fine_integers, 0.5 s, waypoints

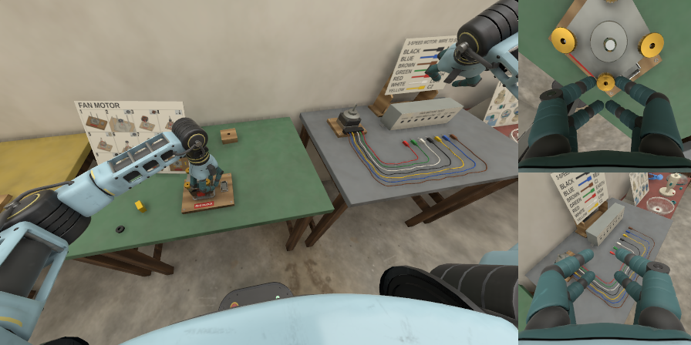R 523 -609 1239, 47 -67 -57, -82 -58 0, 28, tips 18 -22 131, 19 22 131, -19 22 131, -19 -23 131. L 488 97 940, 0 0 -100, 74 -67 0, 24, tips 19 21 129, 19 -19 130, -19 -8 126, -19 9 126. Base. Camera 128 -15 1445, 60 -10 -79, -17 -99 0
52298,-60925,123911,21856,-11326,11395,2821,1835,-2212,13084,1857,2229,13125,-1857,2222,13063,-1857,-2256,13084,48790,9726,93966,28733,12699,39,2383,1916,2090,12941,1857,-1914,12969,-1857,-843,12571,-1857,890,12613,0,0,0

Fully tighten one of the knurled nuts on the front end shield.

52267,-60937,123927,21839,-11312,11407,2794,1831,-2228,13088,1857,2222,13130,-1857,2255,13070,-1857,-2183,13071,49688,9180,93983,23728,20537,-18,2480,1812,2390,13141,1857,-1713,13069,-1857,-1320,13071,-1857,1381,13113,3,6,0
